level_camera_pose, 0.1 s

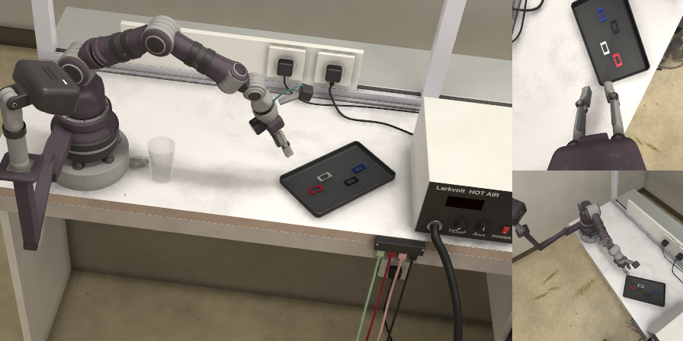R 135 1095 1247, 37 91 21, 51 0 -86, 23. Camera 1962, 5 68 73, 100 -7 0
R534774562537591521551500414023

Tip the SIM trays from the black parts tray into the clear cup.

R538784565546583532558500418023
